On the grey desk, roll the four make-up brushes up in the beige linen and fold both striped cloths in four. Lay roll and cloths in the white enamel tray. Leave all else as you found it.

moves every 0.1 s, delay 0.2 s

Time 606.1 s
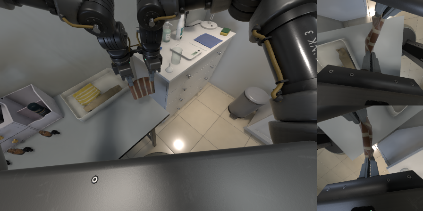C558 R485596348495600498466500594004e546511328 L461596339505600501534499406003e408501309 E495558

R501499499 B523502553
B519501546
R501499499 L501499499 B515501534
L502499499 B511501525
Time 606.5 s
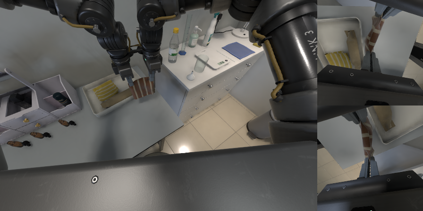C558 R485596348495600498466500594004e546511328 L462596339505600501534499406003e408501309 E495558

B506501514
R502500500500501500500 B502501510
R502499499 L502499499 B500501520
R501499499500500500500 L500499499 B499501539
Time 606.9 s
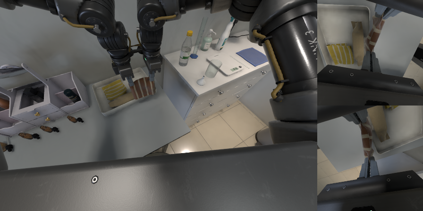C558 R486596348495600498466500594004e546511328 L462596339505600501534499406003e408501309 E495558

R498500499 B499501555
R496500499 B500501562
R497500499 B500501559
B500501546
